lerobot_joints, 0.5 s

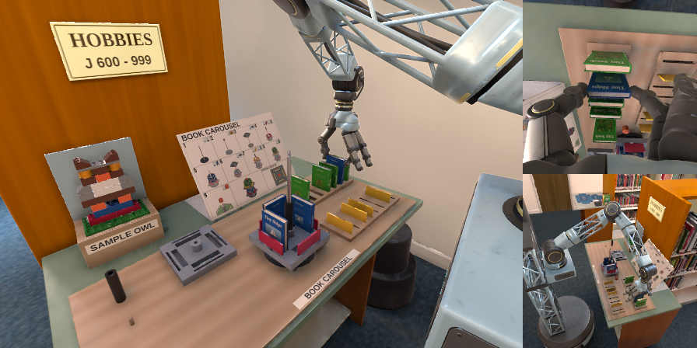R joints -3 60 -61 103 64 63 101, 582 -395 123, 1 8 -100, -99 12 0, 70, tips 0 -49 175, 30 111 168, 0 44 177, -30 108 170. Torso joints 549. Camera 182 450 499, 62 -66 -43, -74 -67 -5
{"j1.pos": -2.5, "j2.pos": 59.8, "j3.pos": -61.2, "j4.pos": 103.1, "j5.pos": 63.8, "j6.pos": 63.3, "j7.pos": 101.2, "grip.pos": 46, "thumb_x.pos": 0.0, "thumb_y.pos": -48.9, "thumb_z.pos": 175.5, "index_x.pos": 30.3, "index_y.pos": 110.8, "index_z.pos": 168.0, "middle_x.pos": 0.0, "middle_y.pos": 44.0, "middle_z.pos": 177.5, "ring_x.pos": -30.3, "ring_y.pos": 108.4, "ring_z.pos": 170.1, "t1.pos": 548.7}

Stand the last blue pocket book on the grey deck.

{"j1.pos": -8.5, "j2.pos": 50.8, "j3.pos": -67.4, "j4.pos": 107.7, "j5.pos": 54.8, "j6.pos": 63.1, "j7.pos": 86.9, "grip.pos": 36, "thumb_x.pos": 0.0, "thumb_y.pos": -26.9, "thumb_z.pos": 171.7, "index_x.pos": 30.3, "index_y.pos": 99.6, "index_z.pos": 174.9, "middle_x.pos": 0.0, "middle_y.pos": 13.7, "middle_z.pos": 170.5, "ring_x.pos": -30.3, "ring_y.pos": 108.4, "ring_z.pos": 169.6, "t1.pos": 549.8}
